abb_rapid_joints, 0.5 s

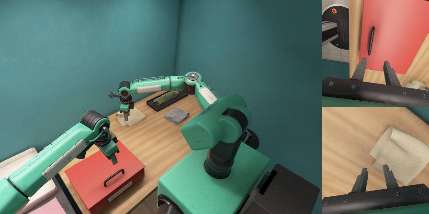R joints 103 21 -107 73 103 -80 9, 709 -110 75, 5 0 -100, 66 -75 3, 36. L joints 115 53 -87 129 -63 89 -12, 404 173 213, 1 -15 -99, 100 1 1, 39. Torso joints 544. Base. Camera -63 374 841, 56 -56 -61, -69 -72 3
T_ROB_R: MoveAbsJ [102.8,21.2,-107.0,73.5,102.9,-80.1,8.8], vmax, fine, tool0;
T_ROB_R: g_MoveTo 36.3;
T_ROB_L: MoveAbsJ [114.7,52.9,-87.3,128.8,-63.3,89.4,-11.6], vmax, fine, tool0;
T_ROB_L: g_MoveTo 39.4;
Set_torso [544.0];
Set_base [0.0,0.0,0.0];

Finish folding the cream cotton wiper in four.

T_ROB_R: MoveAbsJ [103.8,23.1,-109.1,77.1,103.0,-77.4,29.4], vmax, fine, tool0;
